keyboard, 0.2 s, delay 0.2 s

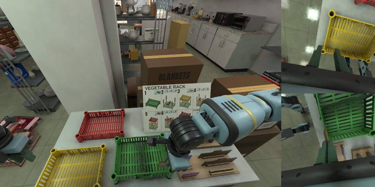R 108 486 166, -7 100 0, -9 0 100, 3. L -433 460 167, 0 100 -1, 100 0 9, 32. Base. Head -7 40. Camera 654, 0 64 77, 100 0 0

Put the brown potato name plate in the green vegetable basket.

R> a34 f7 s7 j2 x3
